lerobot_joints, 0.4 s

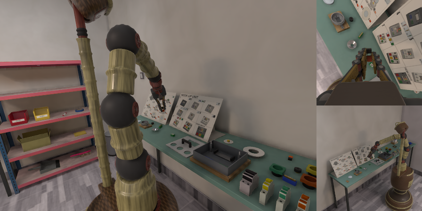R joints -41 -13 25 102 -3 35 -21, 472 373 213, 41 32 -86, 85 -47 23, 14. Torso joints 43. Base. Camera -176 -474 484, 57 79 -23, 80 -60 -7
{"j1.pos": -41.0, "j2.pos": -13.2, "j3.pos": 25.4, "j4.pos": 101.7, "j5.pos": -2.9, "j6.pos": 34.9, "j7.pos": -21.5, "grip.pos": 11, "t1.pos": 43.1, "forward.pos": 0.0, "left.pos": 0.0, "turn_left.pos": 0.0}

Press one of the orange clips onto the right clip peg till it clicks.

{"j1.pos": -47.5, "j2.pos": -1.0, "j3.pos": 23.9, "j4.pos": 90.7, "j5.pos": -1.5, "j6.pos": 39.6, "j7.pos": -25.2, "grip.pos": 5, "t1.pos": 43.1, "forward.pos": 0.0, "left.pos": 0.0, "turn_left.pos": 0.0}
